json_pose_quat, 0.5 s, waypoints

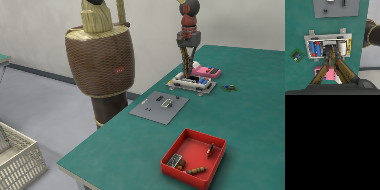R 510 202 73, -1 -1 -100, -94 -35 1, 3. Base. Camera 1178 -500 482, -74 48 -48, 58 81 -9
{"arm": {"position": [0.510, 0.202, 0.073], "rotation": [0.005, 0.821, -0.571, -0.001], "gripper": 0.003}, "base": [0.000, 0.000, 0.000]}

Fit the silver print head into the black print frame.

{"arm": {"position": [0.510, 0.202, 0.057], "gripper": 0.000}}
